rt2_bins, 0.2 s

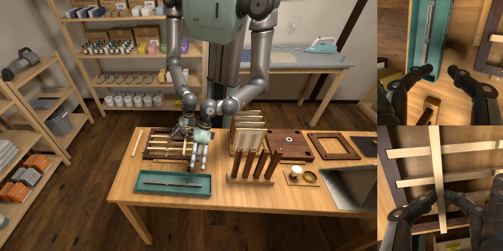R 430 71 48, 16 -5 -99, 53 -84 13, 5, tips 0 -12 144, 23 86 142, 0 11 146, -23 81 144. L 552 228 124, 42 0 -91, -74 -57 -34, 22, tips 0 21 145, 23 -102 129, 0 -19 147, -23 -100 132. Base. Camera 961 526 794, -57 -46 -69, -60 80 -4

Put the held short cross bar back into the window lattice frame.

0 128 128 125 128 128 128 255 128 128 128 128 128 128 128 128 128 128 128 128 128 128 128 128 128 128 211 128 128 128 128 128 128 128 128 128 128 128 128 128 128 128
